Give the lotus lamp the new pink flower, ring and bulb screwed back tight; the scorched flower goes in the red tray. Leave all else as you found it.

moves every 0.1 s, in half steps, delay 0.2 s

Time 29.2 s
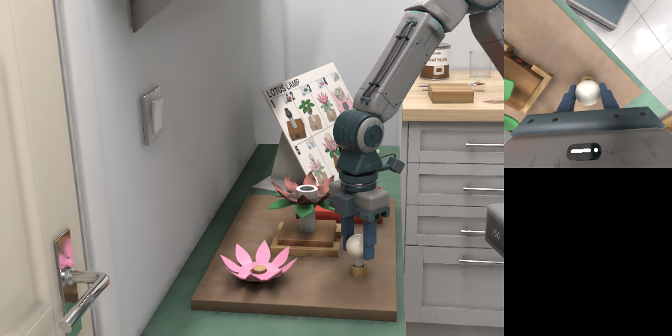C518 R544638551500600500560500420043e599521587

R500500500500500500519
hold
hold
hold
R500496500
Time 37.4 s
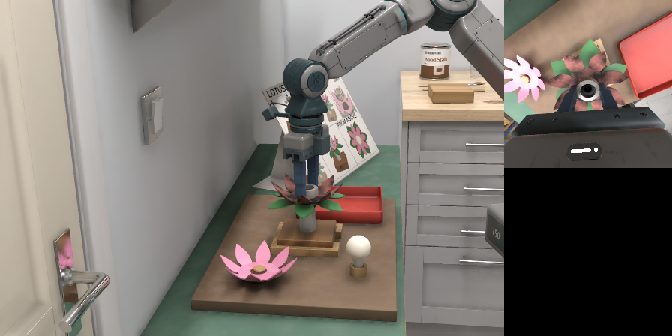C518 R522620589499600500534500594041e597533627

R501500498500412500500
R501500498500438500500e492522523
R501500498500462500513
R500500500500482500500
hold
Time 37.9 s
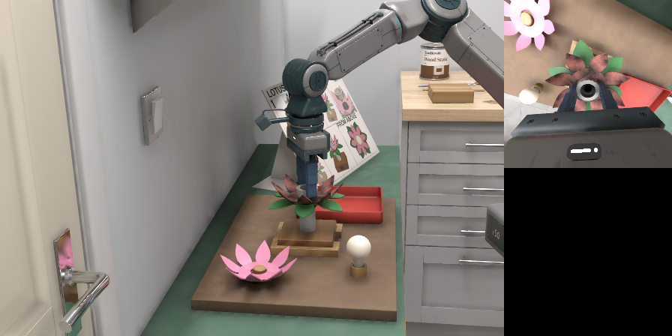C518 R522620589499600500467500594054e595539634

R500500500
hold
hold
R500500500500532500500
R500500500500566500500
R500498500500592500500
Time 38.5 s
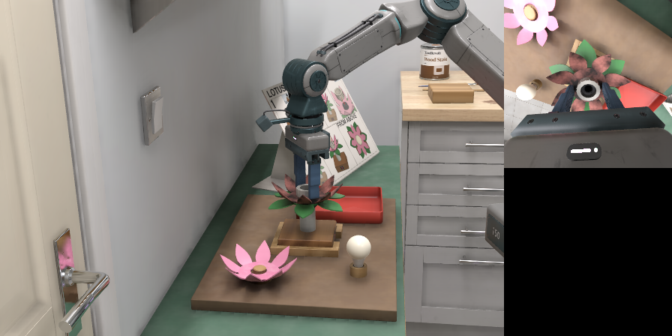C518 R522620589500600500472500596054e595539633

R500500500500606500500
R500500500500612500500
R500500500500612500500e509476467
R500498500500612500500
R500500500500614500500
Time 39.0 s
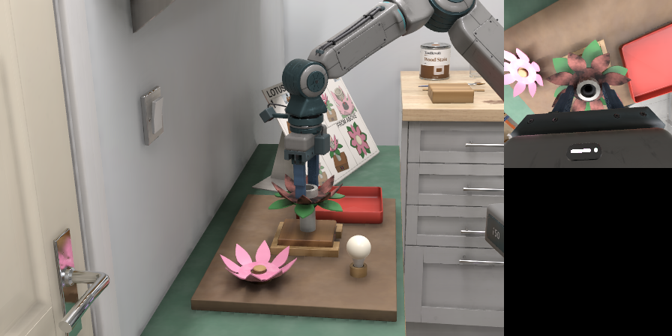C518 R522620588500600500562501579054e597531624

R500500500500614500500
R502500501500612500500
R500498500500612500500
R500498500501614498500e502488469
R500500500501614498500
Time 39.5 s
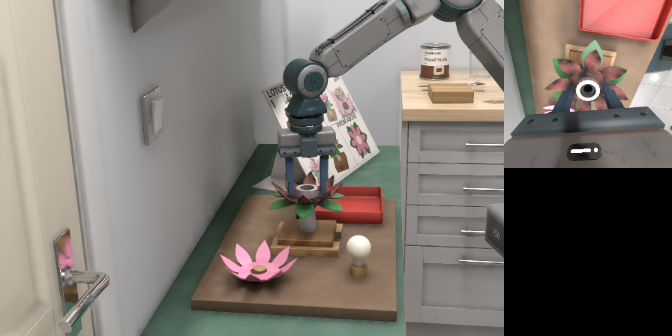C518 R522620588499600499599501487054e599526614

R500500500500612500500
R501500498502612501500
R500500500502612501500
R500500500500612500500
R500500500500614500500e502494476
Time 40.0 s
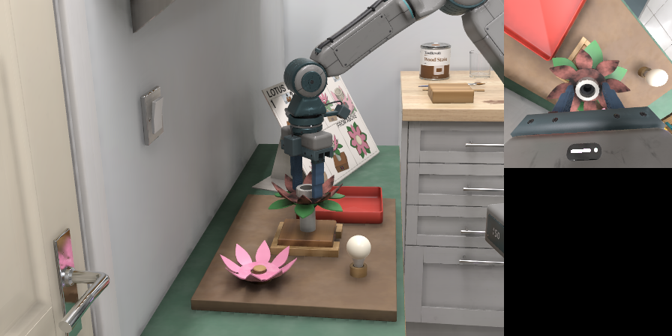C518 R522620588499600500548500412054e600523607

R500498500500614500500
R500500500500612500500
R500500500500612500500
R500500500500612500500
R500500500500612500500
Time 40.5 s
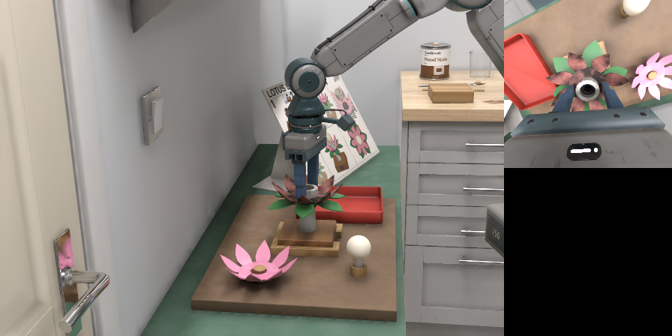C518 R522620588499600500449500414054e600521599

R500500500500612500500
R500500500500614500500
R500498500500614500500e501498480
R500500500500612500500
R500500500500612500500
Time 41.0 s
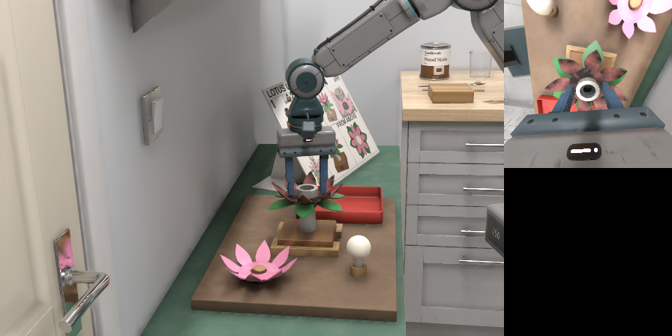C518 R522620588499600499401500512054e600520591

R500500500501614498500
R502500501501612498500
R500500500502606501500
R500500500502592501500
R500500500500556500500
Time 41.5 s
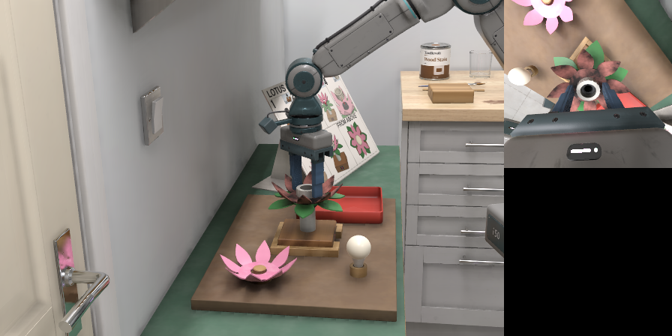C518 R522620588500600499450501586054e600521585

R499500502500522500500
hold
R501500498500500500493
hold
R500500500500498500493
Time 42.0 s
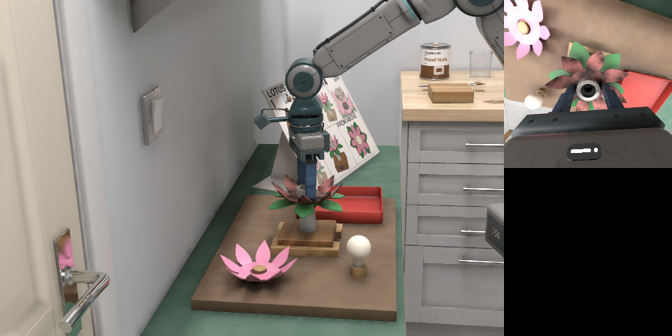C518 R522620588500600499483500598049e600521582

R500498500500498500493
R500500500500500500493
Re502498507
R500500500500500500493
hold
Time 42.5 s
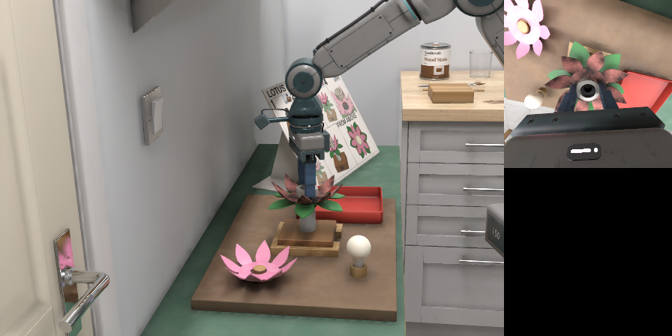C518 R522620588500600499482500598041e600521583

hold
R500498500500468500500
R500498500500434500500
R500498500500408500500
R500500500500396500500
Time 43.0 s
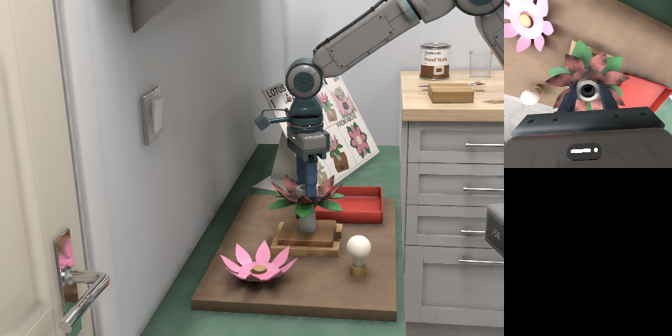C518 R522620588500600500460500592041e600521584

R500498500500390500500
R500498500500388500500
R500498500498388499500
R500500500498388499500e502500532
R500500500498388499500
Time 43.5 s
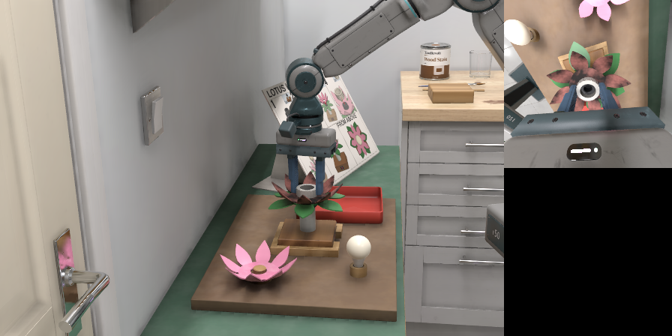C518 R522620588500600500401500516041e600521590

R500500500498388499500
R500500500500388500500
R500500500500388500500
R500500500500388500500
R500500500498388499500e499506533
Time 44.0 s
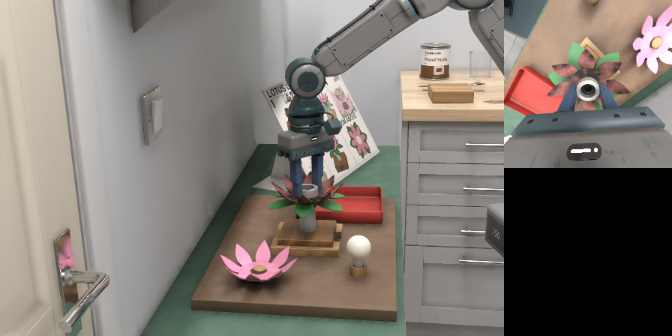C518 R522620588500600500436500424041e600521597

R500500500498388499500
R500500500500388500500
R500500500500388500500
R500500500498388499500
R500500500500388500500e496510536
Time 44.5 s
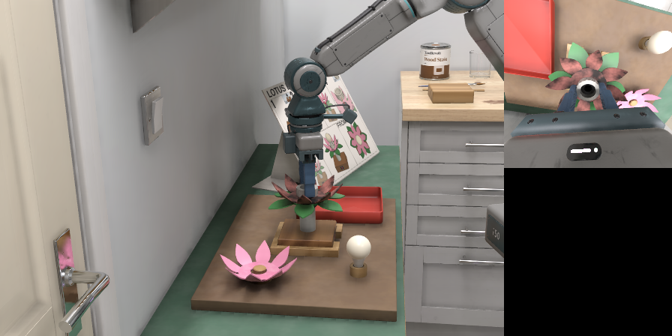C518 R522620589500600500532500405041e600523605

R500500500500388500500
R500500500498388499500
R500500500498388499500
R501500498498388499500
R501500498500388500500
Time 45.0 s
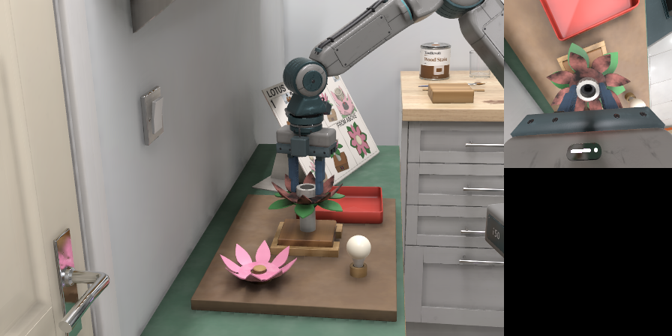C518 R522620589499600500598501479041e599525614

R501500498500388500500e493522540
R500500500500388500500
R500500500498390499500
R500500500498390499500
R500500500500388500500
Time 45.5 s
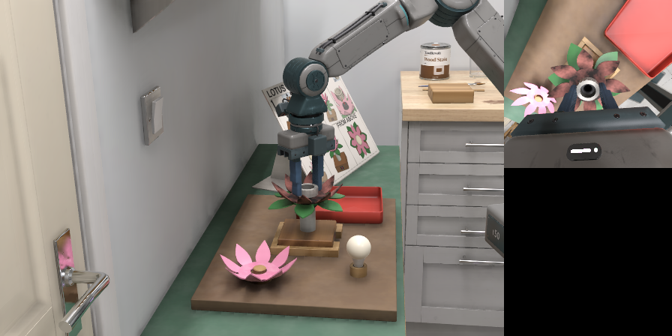C518 R522620589499600500568501573041e598531623

R500500500500390500500
R500498500500400500500e490530537
R500500500500414500500
R501500498500438500500
R501500498500460500513
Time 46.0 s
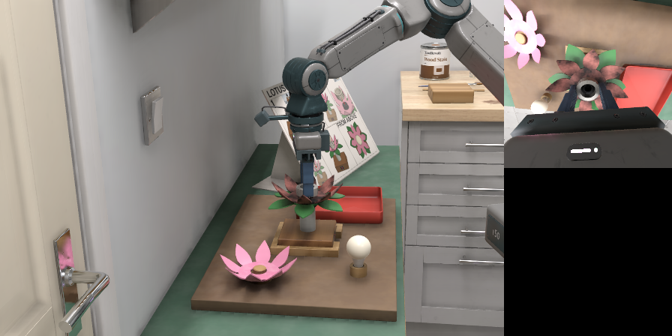C518 R522620589499600500482500598041e596538632

hold
R500500500500494500500
R500500500
hold
hold
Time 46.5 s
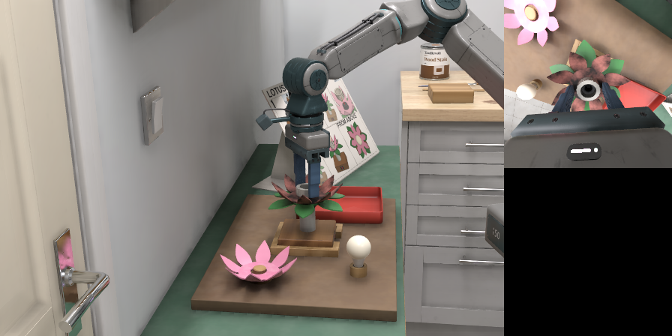C518 R522620589499600500464500593054e596539634

R500500500500534500500
R500500500500568500500
R500498500500592500500
R500498500500606500500
R500500500500612500500
R500500500500612500500e506478469
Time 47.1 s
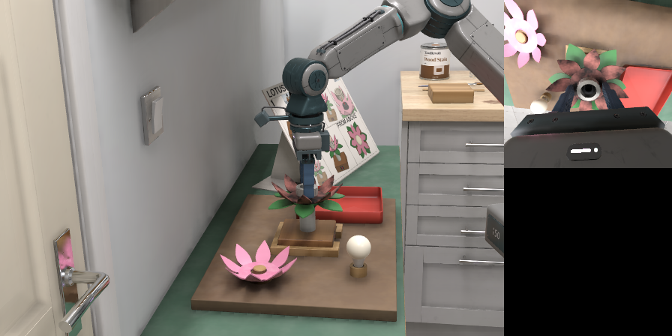C518 R522620589499600500515500599054e597534628

R502500501500612500500
R502500501500614500500
R501498498500614500500
R500498500500612500500
R499500502500612500500
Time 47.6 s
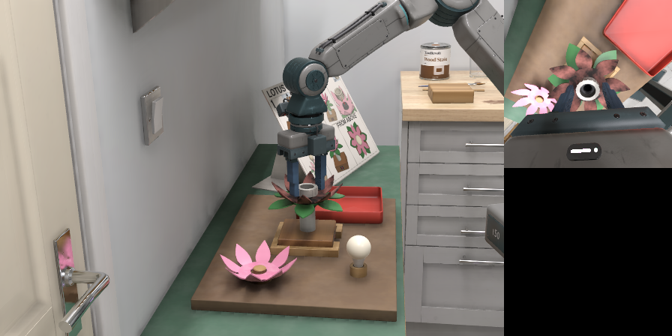C518 R522620588499600500593501537054e599527618

R500500500500612500500
R501500498500612500500e501490471
R500500500500612500500
R499500502501614498500
R500498500501614498500
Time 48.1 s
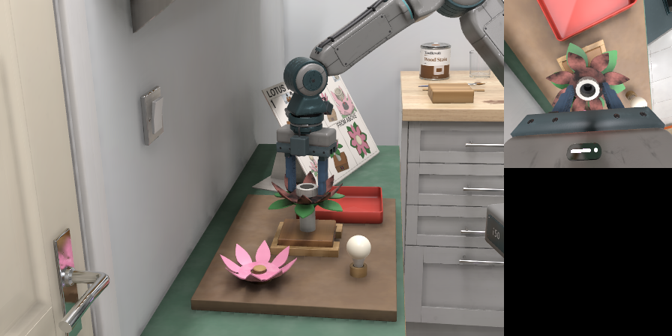C518 R522620588499600500579500439054e600524609

R501500498500612500500
R500500500500612500500
R500500500500614500500
R500500500500614500500
R502500501500612500500e502496478
